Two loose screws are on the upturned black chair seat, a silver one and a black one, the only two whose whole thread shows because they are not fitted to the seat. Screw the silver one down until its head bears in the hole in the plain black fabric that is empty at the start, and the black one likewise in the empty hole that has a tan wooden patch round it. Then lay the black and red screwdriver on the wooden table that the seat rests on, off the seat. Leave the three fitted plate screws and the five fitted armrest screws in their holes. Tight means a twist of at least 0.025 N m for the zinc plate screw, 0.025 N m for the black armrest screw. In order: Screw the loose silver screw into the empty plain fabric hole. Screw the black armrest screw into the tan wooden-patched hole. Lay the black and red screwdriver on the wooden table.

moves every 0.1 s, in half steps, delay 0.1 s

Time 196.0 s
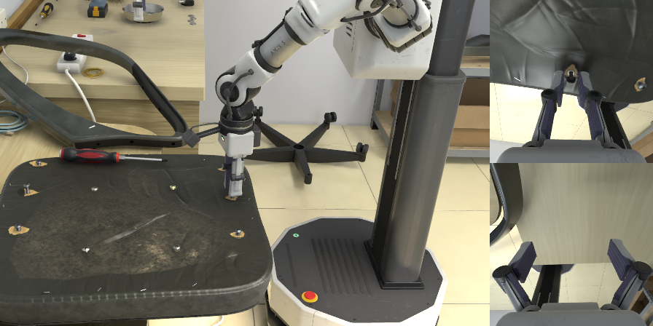C530 R434638696500600500495500600096e506551700 L504672521500600501459499591020e555559504

L501498501500382500500
L503498503500382500500
L503498503500382500500
L501498501500382500500
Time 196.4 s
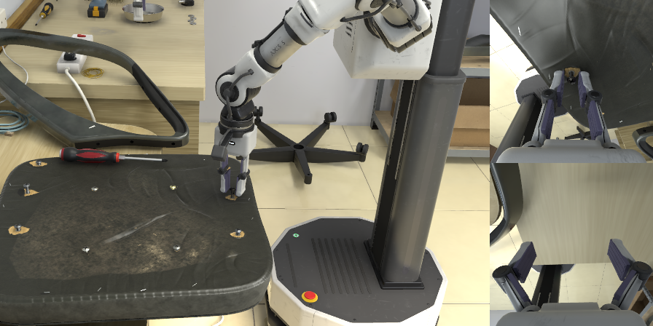C530 R434638696500600500495500600096e506551700 L504672521500600500403500526020e555559505

L503498500499382501500
L504496501499382501500
L503496503500390500500
L503498503500432500500
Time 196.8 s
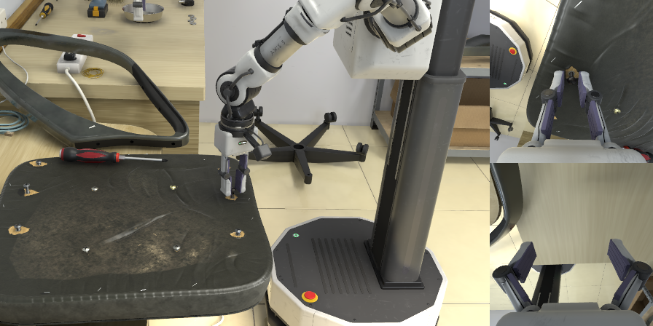C530 R434638696500600500495500600096e506551700 L504672521500600500419500442020e555559505

hold
L501498501500496500500
hold
hold
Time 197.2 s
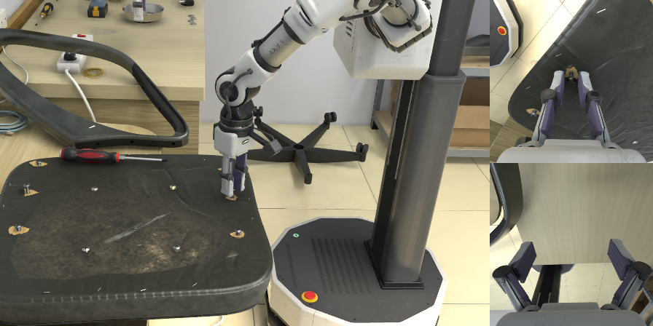C530 R434638696500600500495500600096e506551700 L504672521500600500432500426020e554559505

L504496501499550501487
L504496501500600500500
L503498503500616500500
L503498503500618500500
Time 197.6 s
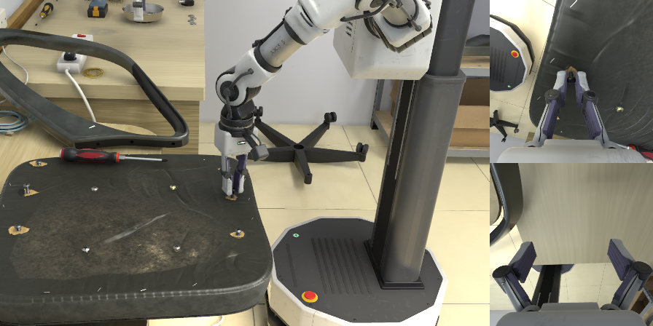C530 R434638696500600500495500600096e506551700 L504672521500600500406500465012e555559505

L503498503500620500500
L503498503500618500500
L503498503500618500504
L503498503500616500500
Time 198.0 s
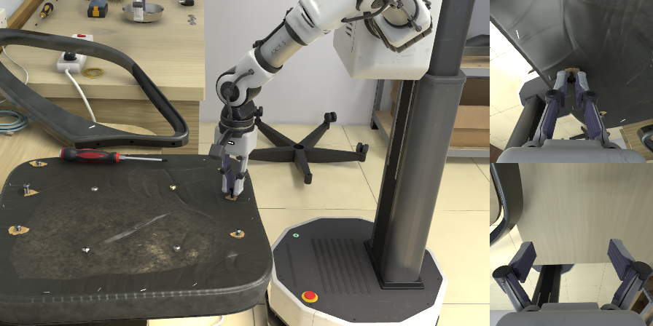C530 R434638696500600500495500600096e506551700 L504672521499600500414499550012e555559504

L504498501500618500500
L504498501499618499500
L504498501499620499500
L503498503500618500500
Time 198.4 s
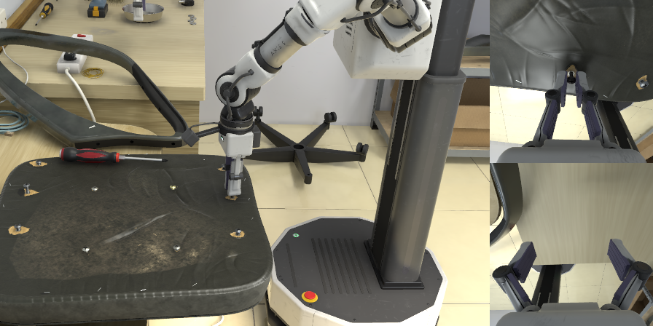C530 R434638696500600500495500600096e506551700 L504672521500600501484499599012e555560504

L504498501500618500500
L504498501499620501500
L504498501499620501500
L504498501499618499500
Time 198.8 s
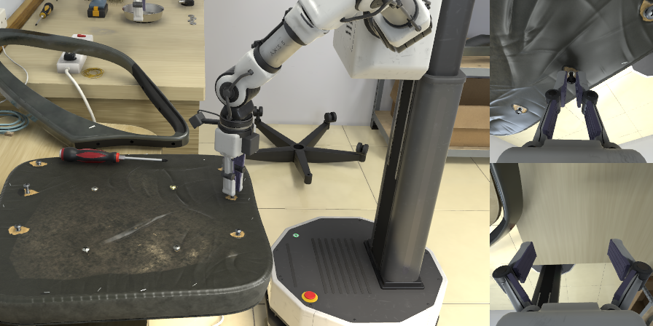C530 R433638696500600500495500600096e506551700 L504672521500600501567499575012e555560504

L504498501499618499500
L504498501500618500500
L504498501500618500500
L504498501499620501500
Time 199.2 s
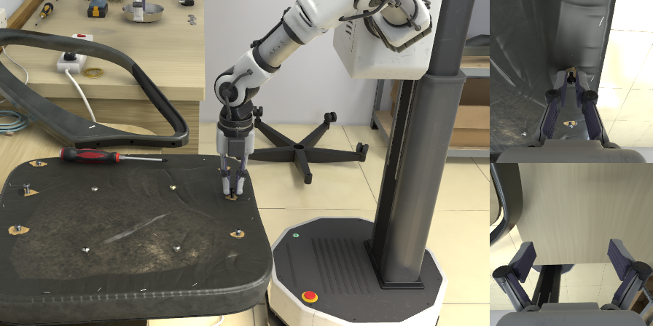C530 R434638696500600500495500600096e506551700 L504672521501600501600499496012e554559505

L504498501499618501500
L504498501500616500500
L504498501500618500500
L504498501500620500500
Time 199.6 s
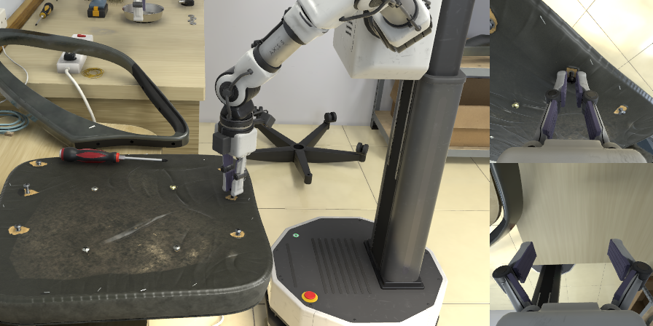C530 R434638696500600500495500600096e506551700 L504672521500600500560500420012e554559505

L504498501500618500500
L504498501500610500500
L503498503500568500500
L503498503500524500500
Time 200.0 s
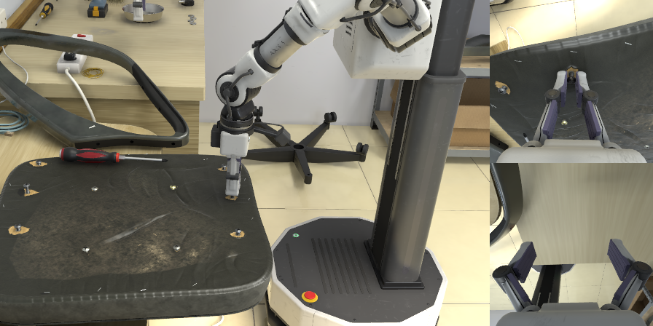C530 R434638696500600500495500600096e506551700 L504672521500600500482500402012e555559505

hold
hold
L504498501500452500510
L504498501500402500508
